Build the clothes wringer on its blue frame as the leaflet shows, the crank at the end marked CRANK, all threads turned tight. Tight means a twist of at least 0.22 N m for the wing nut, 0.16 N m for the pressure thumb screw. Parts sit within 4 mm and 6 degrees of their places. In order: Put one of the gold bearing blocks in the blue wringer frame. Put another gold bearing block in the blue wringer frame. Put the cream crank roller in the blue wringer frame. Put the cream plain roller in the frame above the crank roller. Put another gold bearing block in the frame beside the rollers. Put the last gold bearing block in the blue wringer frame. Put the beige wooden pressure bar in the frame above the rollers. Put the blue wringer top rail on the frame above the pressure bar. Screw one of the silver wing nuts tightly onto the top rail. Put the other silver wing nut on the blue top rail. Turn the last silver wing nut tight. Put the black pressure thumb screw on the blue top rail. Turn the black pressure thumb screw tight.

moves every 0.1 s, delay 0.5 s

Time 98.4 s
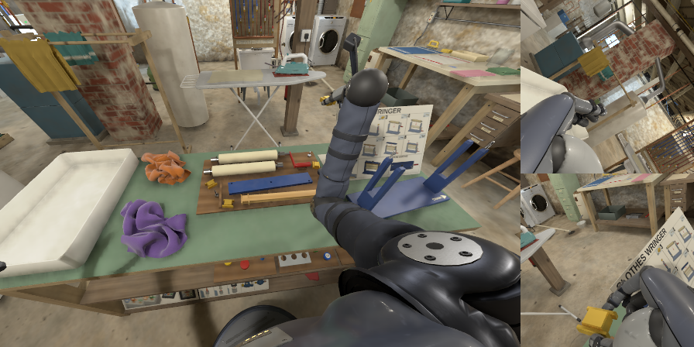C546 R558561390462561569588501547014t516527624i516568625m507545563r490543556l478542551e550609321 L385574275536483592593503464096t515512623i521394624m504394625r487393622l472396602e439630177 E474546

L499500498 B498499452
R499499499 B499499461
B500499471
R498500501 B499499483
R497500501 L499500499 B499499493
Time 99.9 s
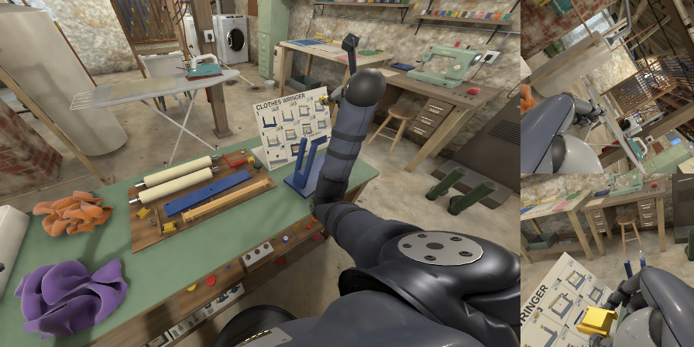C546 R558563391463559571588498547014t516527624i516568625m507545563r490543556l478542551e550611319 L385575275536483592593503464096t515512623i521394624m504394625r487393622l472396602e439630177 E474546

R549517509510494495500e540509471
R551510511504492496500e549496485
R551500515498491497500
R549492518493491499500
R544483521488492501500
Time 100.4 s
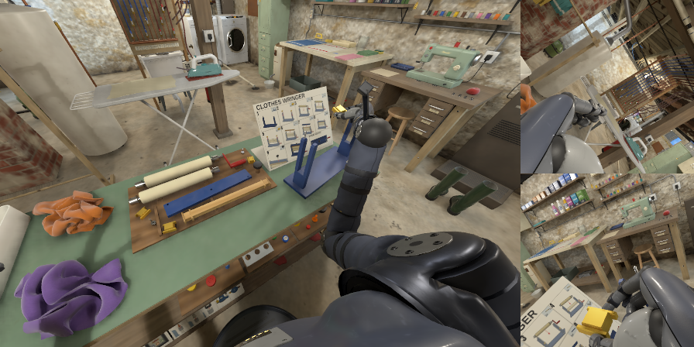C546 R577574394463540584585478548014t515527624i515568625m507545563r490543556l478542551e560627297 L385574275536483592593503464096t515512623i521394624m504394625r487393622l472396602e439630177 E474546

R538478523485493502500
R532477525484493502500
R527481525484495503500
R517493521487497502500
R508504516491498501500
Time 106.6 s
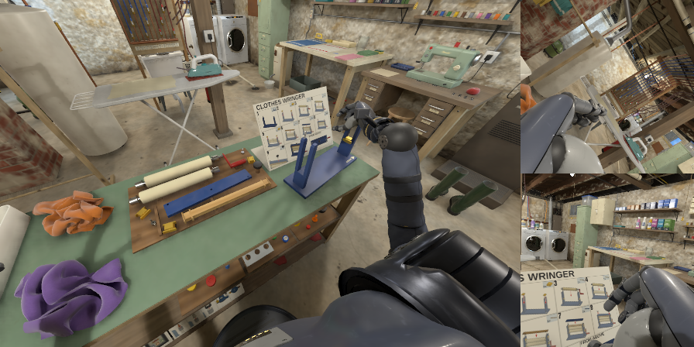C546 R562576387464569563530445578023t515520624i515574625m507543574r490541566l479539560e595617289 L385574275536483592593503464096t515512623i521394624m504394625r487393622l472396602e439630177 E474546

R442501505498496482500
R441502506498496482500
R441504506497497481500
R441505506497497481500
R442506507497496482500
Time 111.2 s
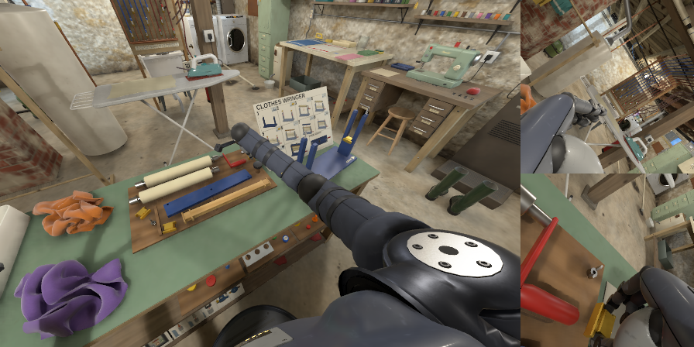C546 R489629407532594509470501595012t515528624i515566625m507543567r490540559l479540554e542599328 L385574275536483592593503464096t515512623i521394624m504394625r487393622l472396602e439630177 E474546

R521505456m500501499r499501499l500501499
R521507456500498499500e533511483
R520508456500498499500
R518510456501497499500
R517512456501497499500
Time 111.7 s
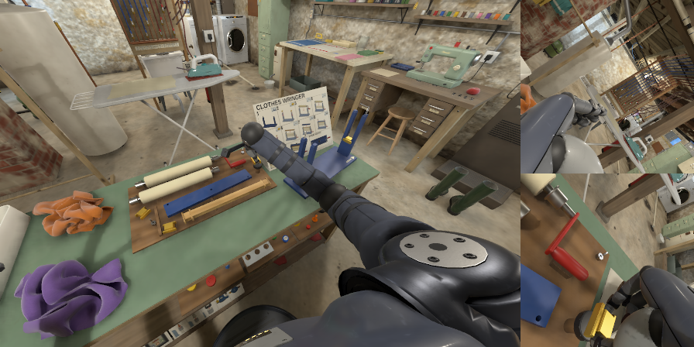C546 R498623385529595511458502591012t515528624i515566625m507543564r490541557l479541552e559607322 L385574275536483592593503464096t515512623i521394624m504394625r487393622l472396602e439630177 E474546

R516517458501497499500
R514521463501498499500
R509525476
R504526490
R501522497
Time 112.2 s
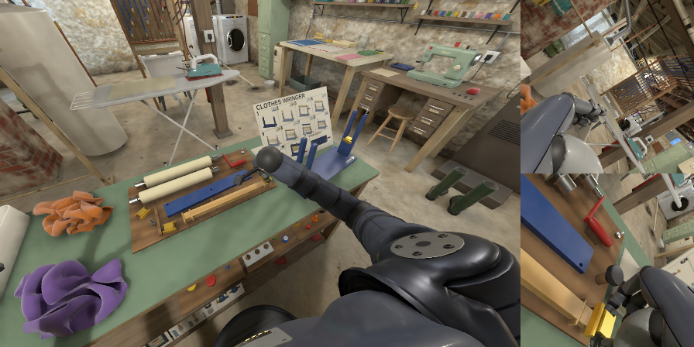C546 R508628362529595515454500589012t515528624i515566625m507544563r490542556l478542551e576612311 L385574275536483592593503464096t515512623i521394624m504394625r487393622l472396602e439630177 E474546

R500516499
R500508500500499500500
hold
hold
Rt501512497i502488497
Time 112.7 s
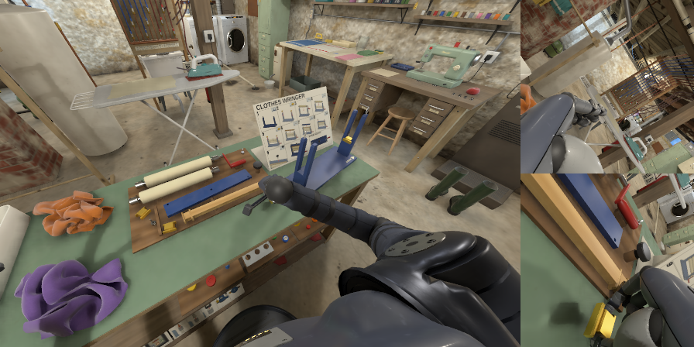C546 R512640351530594516452500588012t515528624i515566625m507544563r490542556l478542551e585616302 L385574275536483592593503464096t515512623i521394624m504394625r487393622l472396602e439630177 E474546

Rt500504499i500496499
Rt500499500i500501500
Rt500498500i500502500
Rt500497500i500503500
R500498500t500496500i500504500
R500488500t500492500i500507500m500499505r500500502l501498502
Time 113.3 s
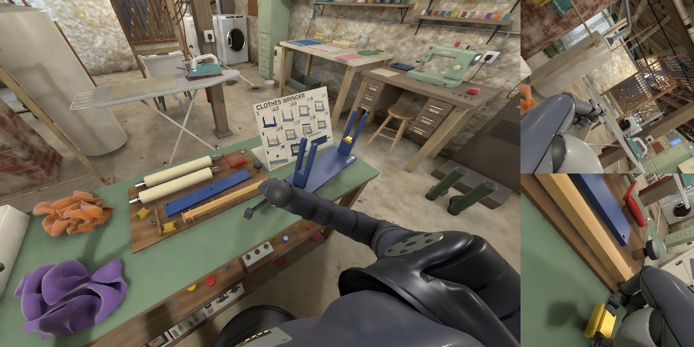C546 R512642351529594516451500587013t515527624i515566625m507544563r490542556l478542551e585616301 L385574275536483592593503464096t515512623i521394624m504394625r487393622l472396602e439630177 E474546

R500478500500501500500t500496500i500504500m500500506r500498506l501497503
R501473500501505503500t500496500i500504500m500501507r500500505l500498505
R500474499502509507500t500498500m500500506r500499503
R500481499503512509500i500502500m500499505r500500502l500500502e496502500
R501489499503513510500r500500502l501500502
R501495499504514511500r500500502
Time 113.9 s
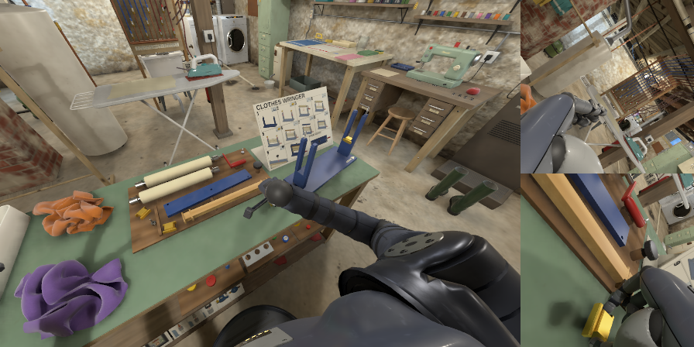C546 R512639351529594516452500588023t515521624i515573625m507544565r490542557l478541552e584615303 L385574275536483592593503464096t515512623i521394624m504394625r487393622l472396602e439630177 E474546

R501498498504514511500r500500502l501500502
R500499498504514510500r500500502l500500502
R500500499504514510500
R500501499504514511500r500500501
R501501498504514511500r500499501
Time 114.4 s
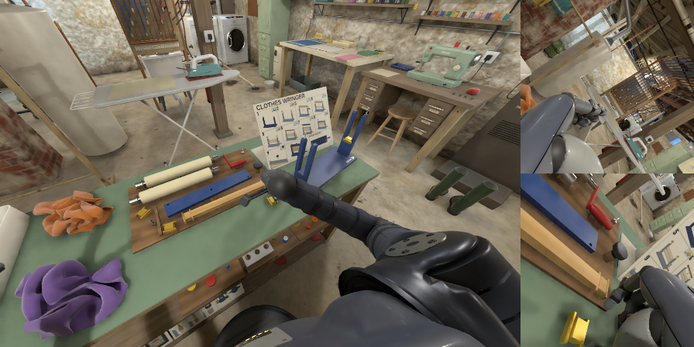C546 R512629351518597516470490595026t515518624i515576625m507543574r490541563l478539557e582617301 L385575275536483592593503464096t515512623i521394624m504394625r487393622l472396602e439630177 E474546

R501502498504514511500
R500502498505514510500
R500502498505513510500
R500502498505513511500e496508487
R501502498505514511500
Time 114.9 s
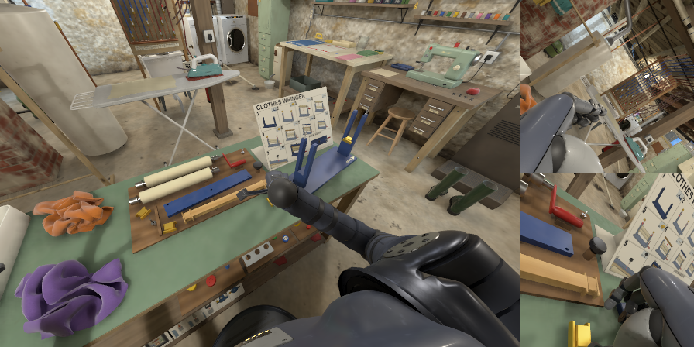C546 R512629350503598521499479598027t515518624i515576625m507543574r490541565l478539559e580623294 L385575275536483592593503464096t515512623i521394624m504394625r487393622l472396602e439630177 E474546

R500503497505513511500
R500503498505513512500
R501504497504513512500
R502503496504512512500
R504502495505511513500
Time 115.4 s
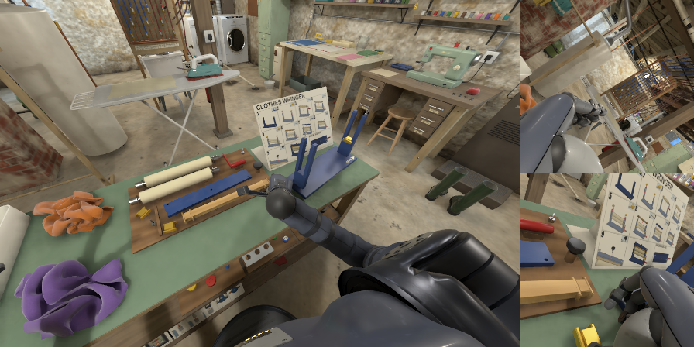C546 R511629350489595530529474592027t515518624i515576625m507543574r490540566l478539559e577628286 L385574275536483592593503464096t515512623i521394624m504394625r487393622l472396602e439630177 E474546

R507500493504511514500
R510498491504511514500
R511497490503510514500e507500478
R512497489503510515500e509499477
R513500490503510515500
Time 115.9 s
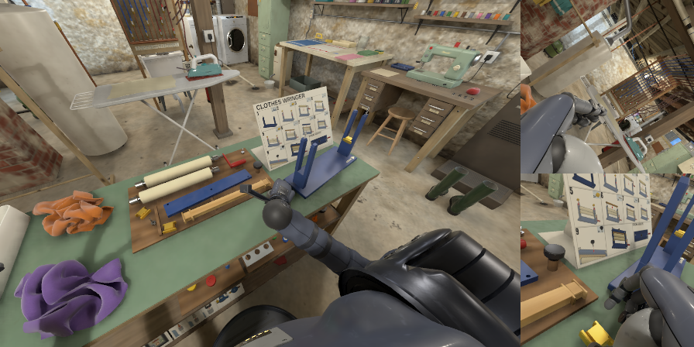C546 R512631348477588542555476580027t515518624i515576625m507543574r490540566l478539559e574632275 L385574275536483592593503464096t515512623i521394624m504394625r487393622l472396602e439630177 E474546

R511504491502509515500
R507512495501507511500
R503518499501504507500
R501513500
R500504500500501501500
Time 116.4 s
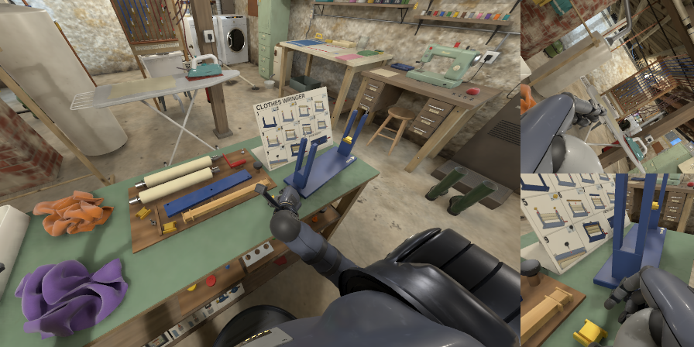C546 R517629343463576553574490566027t515518624i515576625m507543574r490540566l478539559e577632262 L385575275536483592593503464096t515512623i521394624m504394625r487393622l472396602e439630177 E474546

R500500500
hold
R499501501
R496507507
R493514512500501500500e493503509
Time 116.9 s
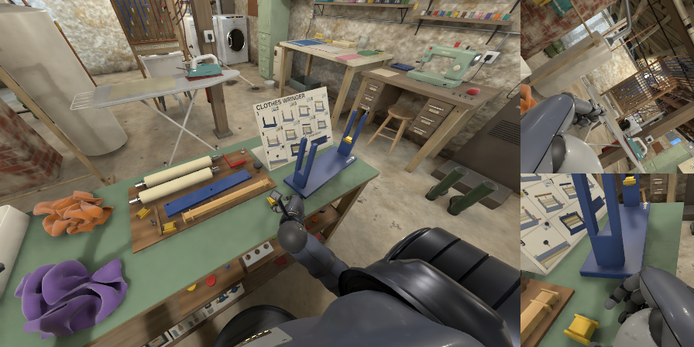C546 R519635342457569558581500559027t515518624i515576625m507543574r490540566l478539559e579632254 L385575275536483592593503464096t515512623i521394624m504394625r487393622l472396602e439630177 E474546

R492515513
R492513510t500504500i500496500
R493511509t500512500i500488500
R495510508t500505500i500496500
R497507505500500499500t500501500i500498500
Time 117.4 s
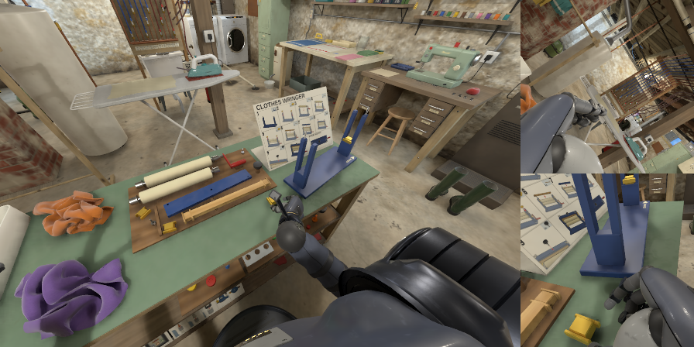C546 R518637344458569558581500558027t515518624i515576625m507543574r490540566l478539559e577632256 L385574275536483592593503464096t515512623i521394624m504394625r487393622l472396602e439630177 E474546

Rt500502499i500496499
Rt501511498i502488498m500500498r500500498l501500499
Rt501514497i502485496m500500497r500500497l501501497
Rt500508498i501491498m500500497
Rm500500497r500500497
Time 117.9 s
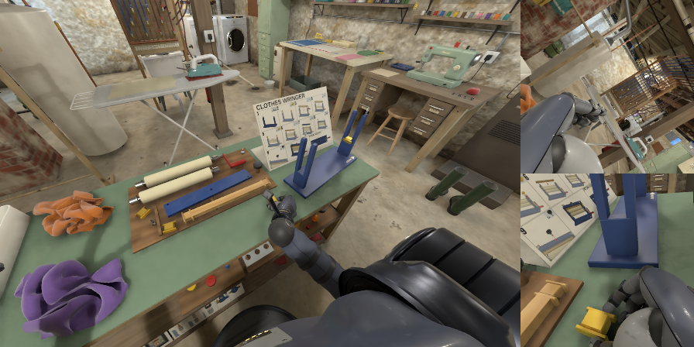C546 R514643349458569559582500558017t515524624i515570625m507543574r490540566l478539559e574633259 L385574275536483592593503464096t515512623i521394624m504394625r487393622l472396602e439630177 E474546

Rt501508498m500500497r500500497l501500498
Rt501509498i501491498m500500497l500500498
Rt501510498m500500497r500500497l500500498
Ri501490498m500500497l500500498
Rt501511498m500500497r500501497l500501498
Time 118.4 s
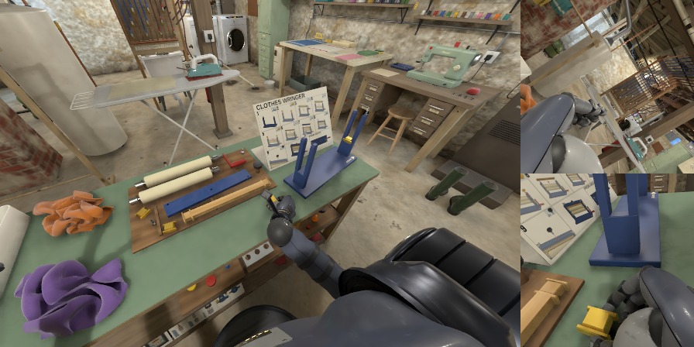C546 R514644349459570559582500558015t515525624i515567625m507543571r490540563l479540557e574633259 L385574275536483592593503464096t515512623i521394624m504394625r487393622l472396602e439630177 E474546

Ri502489497m500500497l500501498
Rm500501498r500501498l500501498
Rt501512498i502488497r500501498
Rt501512497m500501499l500501499
R500498500t501513497m500501499r500501499
R500489500i502487497r500502499
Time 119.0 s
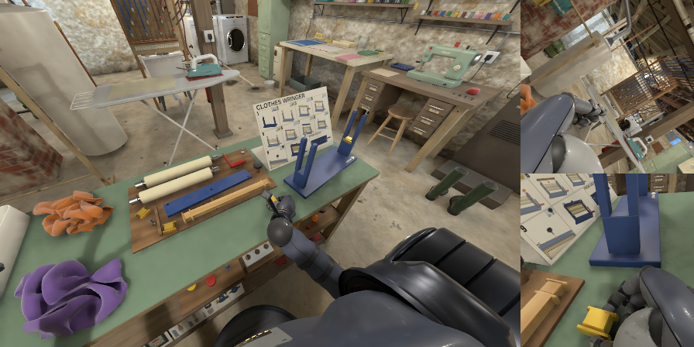C546 R514643349459570559582499558015t515525624i515567625m507543565r490541558l478541553e574633259 L385574275536483592593503464096t515512623i521394624m504394625r487393622l472396602e439630177 E474546

R500478500t502513497i502486496e497501508
R500468502500499500500e496501514
R500461505499497500500t502515496i502485495e493501521
R499455510499494500500t502517495i502483495e491500530
R498452514498492500500t502519494i503482494e490497539
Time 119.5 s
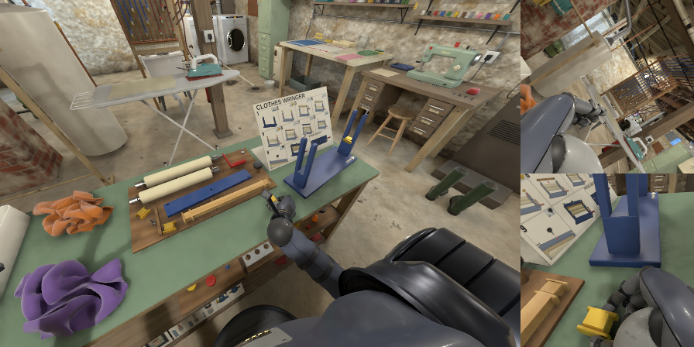C546 R514642349459570559582499558015t515526624i515567625m507545563r490542556l478542551e574634259 L385574275536483592593503464096t515512623i521394624m504394625r487393622l472396602e439630177 E474546

R498452518497489499500t502519495e490494546
R498452521497487499500e490490550
R500452521497487500500e490486551
R504452520498488500500e491482549
R510453517498490500500e494479545
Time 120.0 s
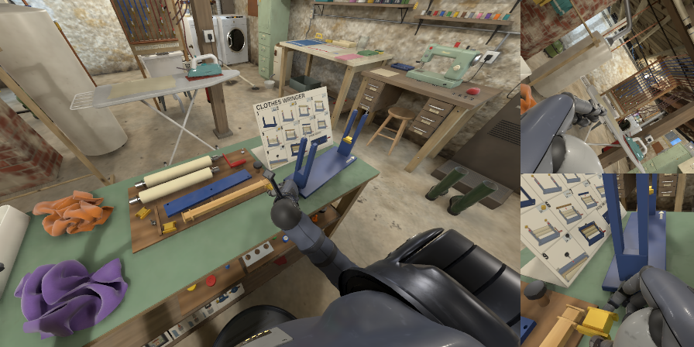C546 R514620353454571554577501564015t515526624i515567625m507545563r490543556l478542551e570634273 L385574275536483592593503464096t515512623i521394624m504394625r487393622l472396602e439630177 E474546

R516453513498492501500e496477541
R523455508499495501500e501477535
R530459505501498501500e519473530
R535463505502502501500e536471522
R539468505504505502500e542473512
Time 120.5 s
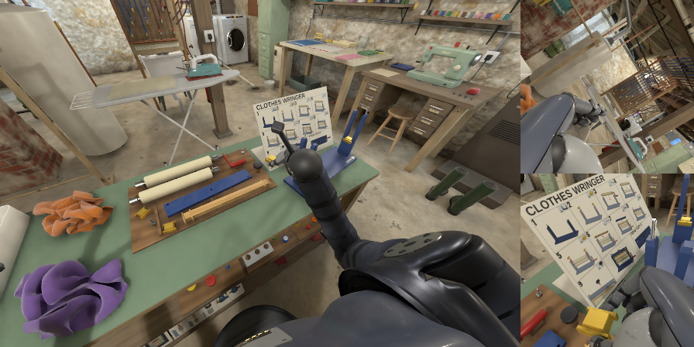C546 R515595363444574539561504579015t515526624i515567625m507545563r490543556l478542551e565625299 L385574275536483592593503464096t515512623i521394624m504394625r487393622l472396602e439630177 E474546

R541477507506509503500e547480497
R540488507506511504500e548486484
R530500505505509503500e533498477
R517511503503505501500e514510477
R506511502e503510486
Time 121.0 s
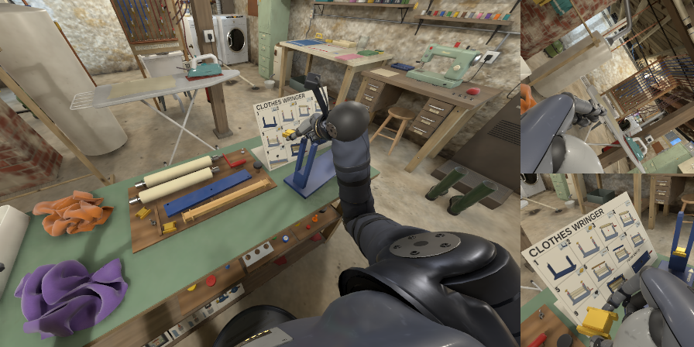C546 R531574367442571540560503580015t515526624i515567625m507545563r490543556l478542551e577611313 L385574275536483592593503464096t515512623i521394624m504394625r487393622l472396602e439630177 E474546

R501504500501501500500e501504495
hold
hold
R499503500499503500500
R498508500498505499500
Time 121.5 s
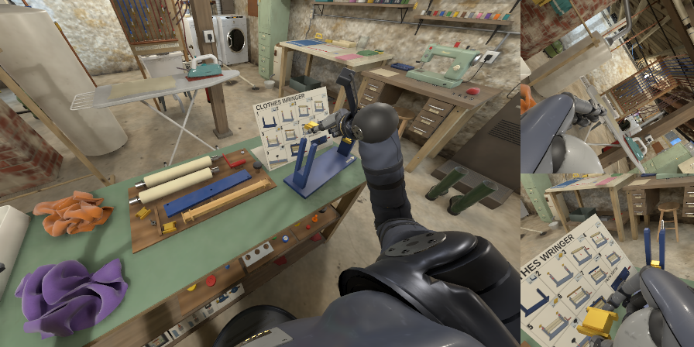C546 R544574370445566552569500572015t515526624i515567625m507545563r490543556l478542551e591610304 L385575275536483592593503464096t515512623i521394624m504394625r487393622l472396602e439630177 E474546

R498515500t503519495
R500521499
R501521499
R500517500
R500517500500501500500
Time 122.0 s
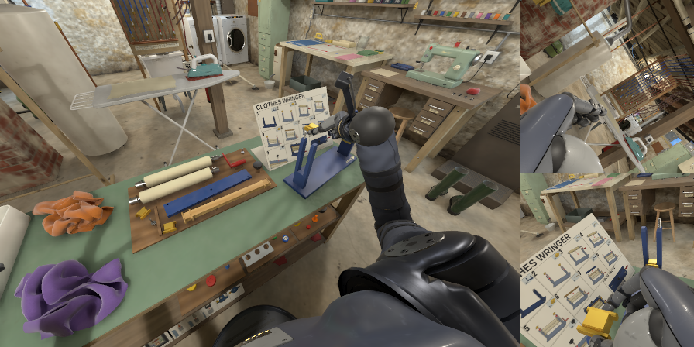C546 R544576370448567553572501569015t515526624i515567625m507545563r490543556l478542551e591610304 L385574275536483592593503464096t515512623i521394624m504394625r487393622l472396602e439630177 E474546

R500520500
R500526500e503511476
R500531499e503512471
R500534499e501512469
R500534500e500511469
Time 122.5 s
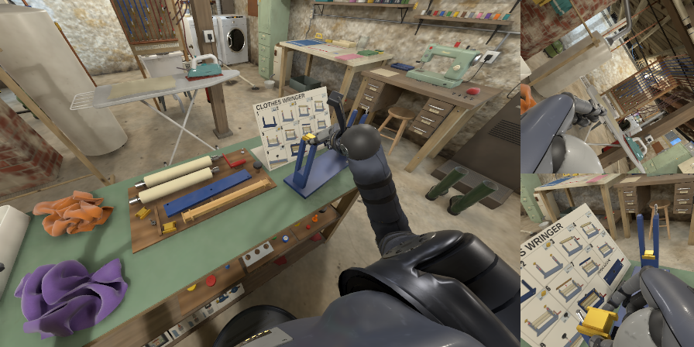C546 R544586370449567554573501569015t515526624i515567625m507545563r490543556l478542551e591617295 L385574275536483592593503464096t515512623i521394624m504394625r487393622l472396602e439630177 E474546

R500534500e499509471
R500533499e499508472
R500532499e498507475
R500530500e498506478
R500524500
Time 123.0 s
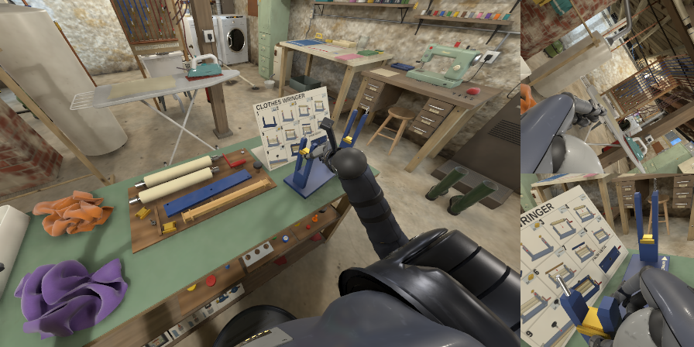C546 R544603370449567554573501568015t515526624i515567625m507545563r490543556l478542551e591623280 L385574275536483592593503464096t515512623i521394624m504394625r487393622l472396602e439630177 E474546

R500516499
R500508499
hold
R500500500
hold
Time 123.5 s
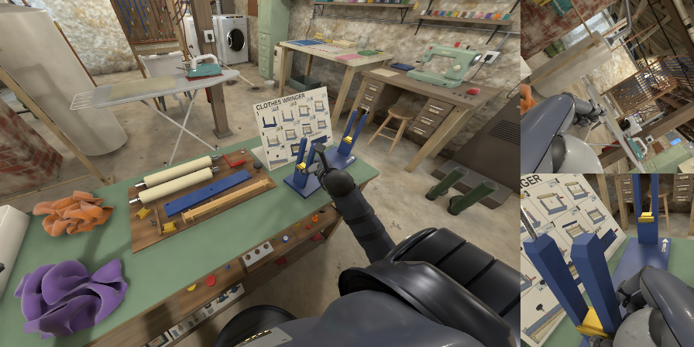C546 R544619370449567554573501568015t515526624i515567625m507545563r490543556l478542551e590626267 L385574275536483592593503464096t515512623i521394624m504394625r487393622l472396602e439630177 E474546

Rt503514496i502486496
Rt501505499i501495499
R500500500500499500500t500499500i500501500
Rt499498500i500502500
R500500500500500500500t500497500i500503500
Rt500496500i500504500
R501500499t500496500i500505500m500499505r500498504l501498502
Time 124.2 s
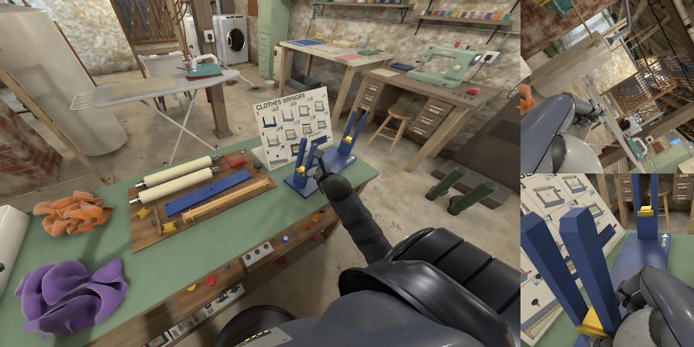C546 R544621370449567554573501568015t516525624i516567625m507545563r490543556l478542551e590626266 L385574275536483592593503464096t515512623i521394624m504394625r487393622l472396602e439630177 E474546

R508499493m500499506l500499503
R515497485t499496500i499504500m499500507r500498507l501498506
R520492481499500501500t499489500i499511500m499500506r500500504l500499504
R521485481497500501500m500500505r500500503e520487486
R516470487494499502500i500508500m500499504r500500502l500500502e524483509
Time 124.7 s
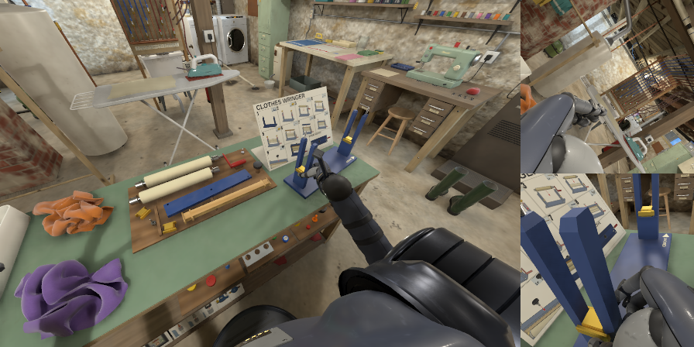C546 R544621370449567554573501569022t516521624i516571625m507545563r490543556l478542551e590626266 L385574275536483592593503464096t515512623i521394624m504394625r487393622l472396602e439630177 E474546

R510456494491498503500e523481534
R504449500489497503500r500500502e520479553
R500448504489496503500r500500502l500500502e516472563
R495448508488494503500e516461566
R492449513488492502500r500499501e524441560
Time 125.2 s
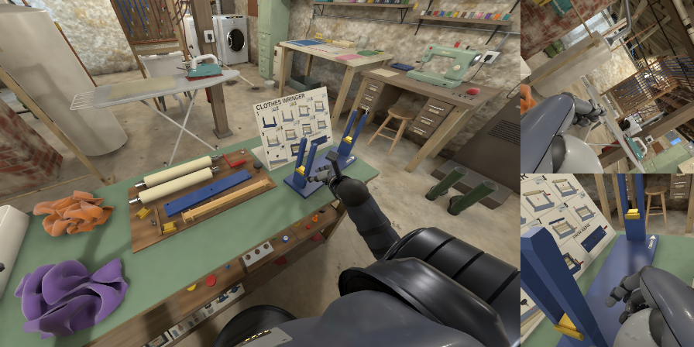C546 R553617362448568551573504569038t515510624i515583625m506544573r490541563l478539557e599621260 L385574275536483592593503464096t515512623i521394624m504394625r487393622l472396602e439630177 E474546

R488454518488490502500l501500500e527428549
R484462522488488502500e519429539
R482473523491487501500
R483484522494488500500
R484491521494489500500
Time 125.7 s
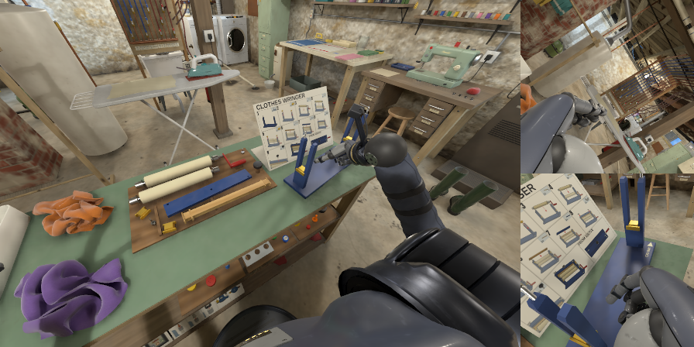C546 R553590362440573533566522572040t515509624i515585625m506543574r490541566l478539559e610601291 L385574275536483592593503464096t515512623i521394624m504394625r487393622l472396602e439630177 E474546

R484493522495489500500
R482495524496488500500
R478495526497487499500
R473491530497485497500
R468486532499484496500
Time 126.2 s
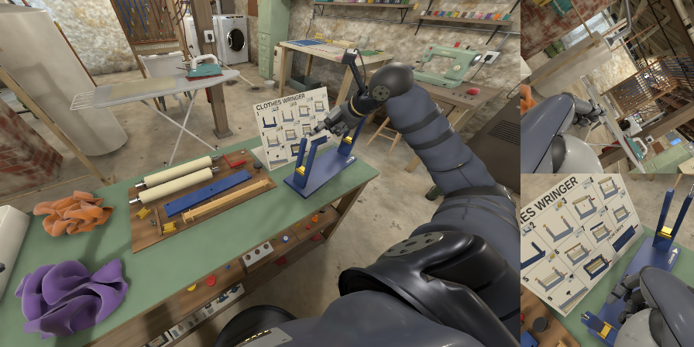C546 R544575372436576506550536579040t515509624i515585625m506543574r490540566l479539559e614572307 L385575275536483592593503464096t515512623i521394624m504394625r487393622l472396602e439630177 E474546

R464481532501484494500
R464476531504485492500
R465472529506487491500
R469473525507489492500
R475478520507492493500
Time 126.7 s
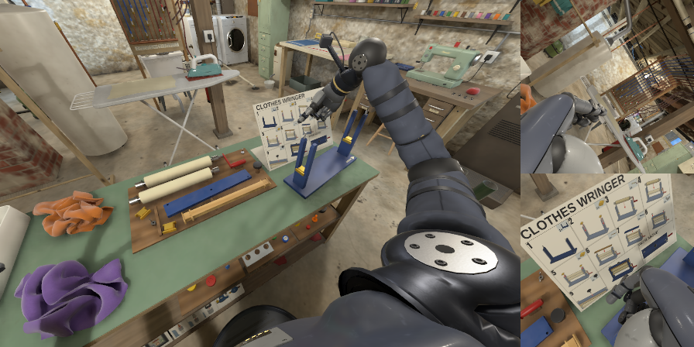C546 R533571385439578484530541586040t515509624i515585625m506543574r490540566l479539559e593573326 L385575275536483592593503464096t515512623i521394624m504394625r487393622l472396602e439630176 E474546

R483485514505495495500
R492493507
hold
hold
R501500500501500500500
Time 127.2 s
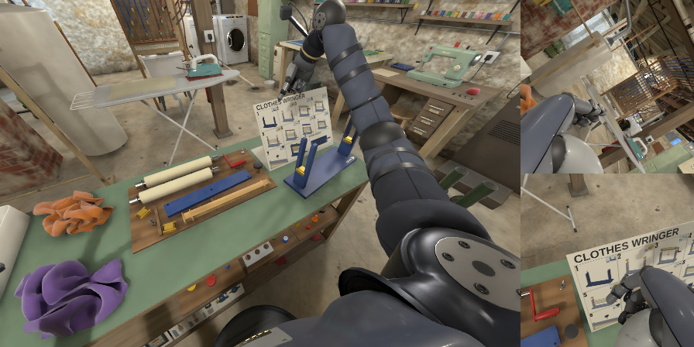C546 R516558400456587476512532594040t515509624i515585625m506543574r490540566l479539559e569559339 L385575275536483592593503464096t515512623i521394624m504394625r487393622l472396602e439630176 E474546

hold
hold
Ri500501500
Rt500496501i501505501m500501508r500499503l500499501
Rt500489501i503512501m499506527r499500520l501497511
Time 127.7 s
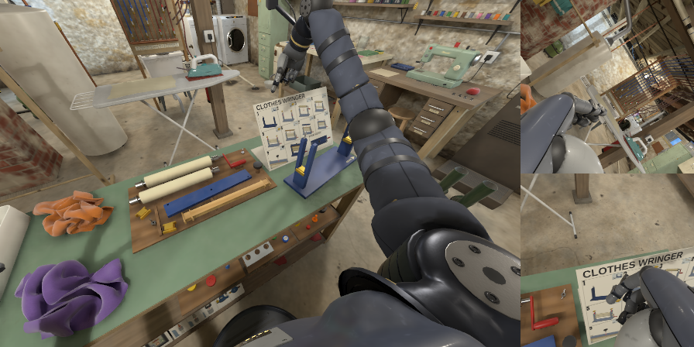C546 R512555403460589478510528595040t515509624i515585625m506543574r490540566l479539559e566557340 L385575275536483592593503464096t515512623i521394624m504394625r487393622l472396602e439630176 E474546

Rt500483499i505514500m498532546r497520547l500505533
Rt501484498i505513499m498554542r497556552l496534547
Rt501489498i502509498m500551524r498561536l491563533
Ri502506499m499530506r500549510l493560510
Ri501502499m500517500r501519499
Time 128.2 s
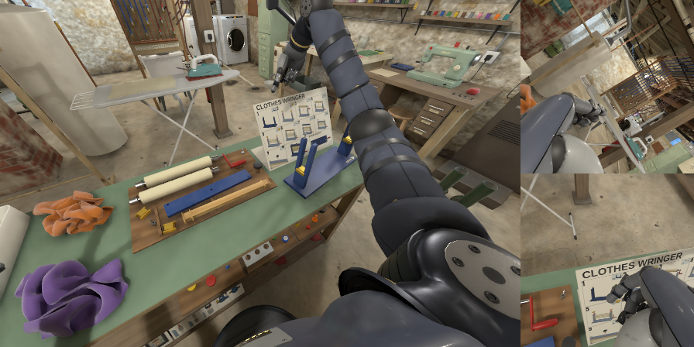C546 R513555403460589478510528596047t515504625i516590626m506543584r490538571l479538562e566557340 L385575275536483592593503464096t515512623i521394624m504394625r487393622l472396602e439630176 E474546

Rr500509498l500512495
hold
Ri500501500l500502499 B500500501
B500500509
B500500521
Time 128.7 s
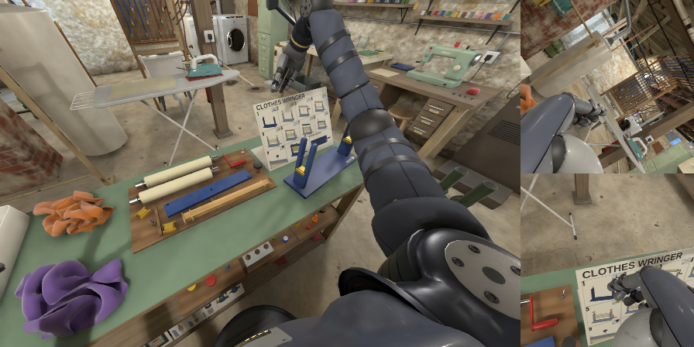C546 R513555403460589478510528596096t515488623i521605625m504600626r488603622l472600604e566557340 L385575275536483592593503464096t515512623i521394624m504394625r487393622l472396602e439630176 E474546

R498500500 L499500499 B500500535
B500500547
R497500500 B500500558
L499500499 B500500565
R499499499 B500500571
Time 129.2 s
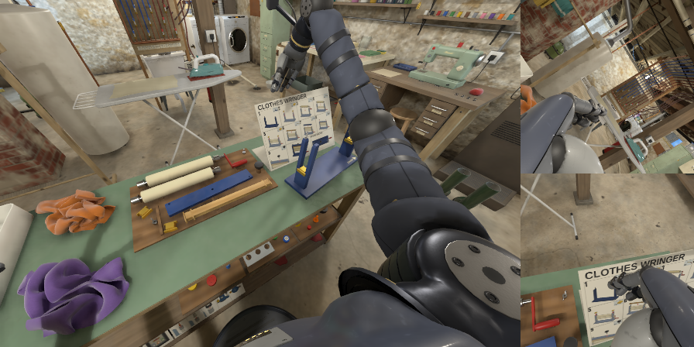C546 R513555403460589478510528596096t516488623i521606624m504607625r488606622l472605602e566557340 L385574275536483592593503464096t515512623i521394624m504394625r487393622l472396602e438630176 E474546

R499499499 L500500499 B500500574
B500500576
L500500499 B500500574
B500500571
R501500500 B500500564
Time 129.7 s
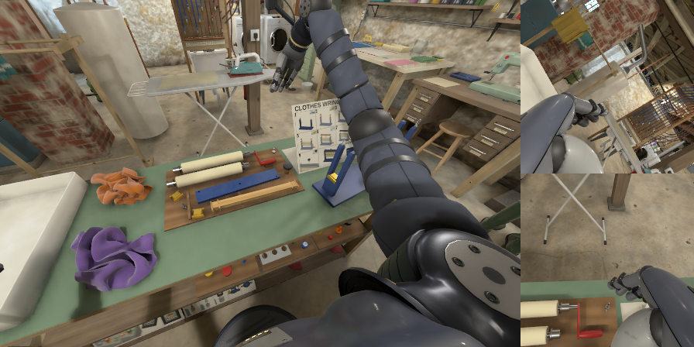C546 R512555403460589478510528596096t516488623i521606624m504607625r488606622l472605602e566557340 L384575275536483592593503464096t515512623i521394624m504394625r487393622l472396602e439630176 E474546

B500500556
R502500500 B500500545
L501500501 B500500534
R502500500 B500500520
R502500500 B500500508
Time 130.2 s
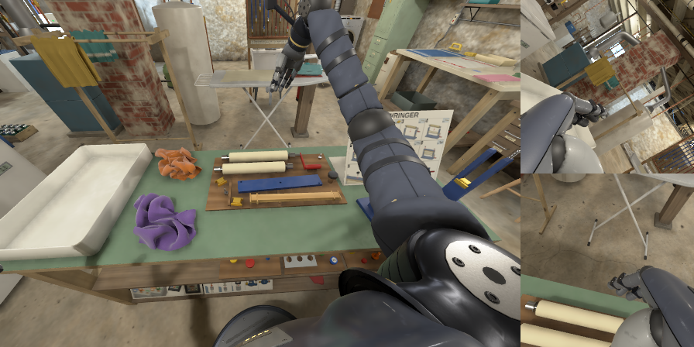C546 R512555403460589478510528596096t516488623i521606624m504607625r488606622l472605602e566557340 L385575274536483592593503464096t515512623i521394624m504394625r487393622l472396602e439629176 E474546

R503500500 L501499501
hold
hold
hold
R504514502t499505501i500495501m500495500r500495500l500496502
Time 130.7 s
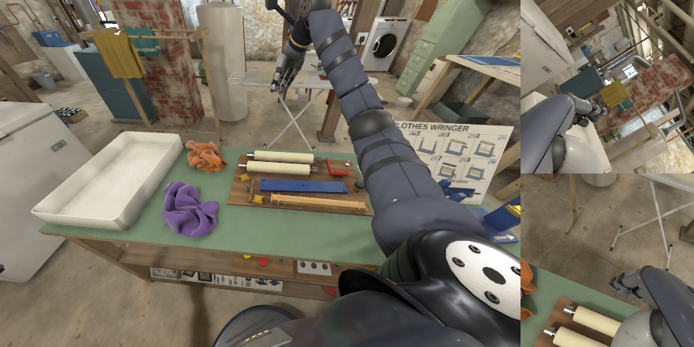C546 R512555403460589478510528596096t516488623i521606624m504607625r488606622l472605602e566557340 L385575275536483592593503464096t515512623i521394624m504394625r487393622l472396602e439630176 E474546

R510530504t499512501i500488501m500488500r500488500l500491505
R515542507t500514501i500488501r500488500
R516548508t500513500i500488500m500488500r500488500
R516551507t500511500i500490500m500488500r500489500l501492503
R515551506t500512501i500493501m500496500r500494500
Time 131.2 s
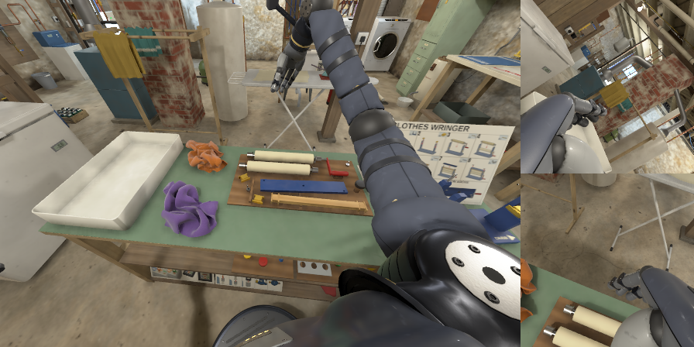C546 R513557404460589478510528596096t515489623i521605625m504606625r488605622l472604602e567558340 L385575275536483592593503464096t515512623i521394624m504394625r487393622l472396602e439630177 E474546

R516551507t500504500i500498500m500498500l500498501
R516552507t500508500i500496500m500498500r500498500l500496501
R517551508t501521497i500488499m500492499
R517551508t500502500i500499500m500499500e512516489
R514550506t500492500m500499500e510514490
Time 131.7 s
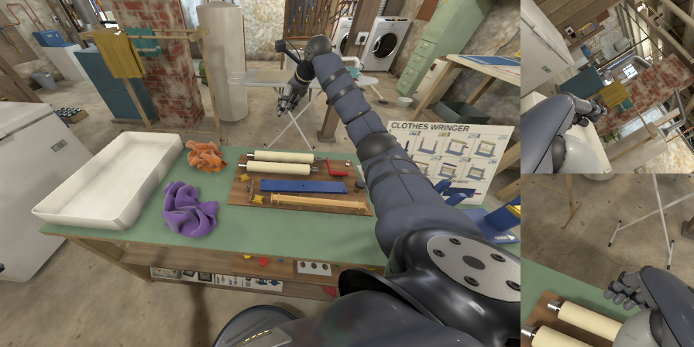C546 R521583407460589478510528596064t515508624i521586626m504587626r488587622l472591608e577573335 L385575275536483592593503464096t515512623i521394624m504394625r487393622l472396602e439630176 E474546

R510548504
R506540502
R503529501
R501515500
hold
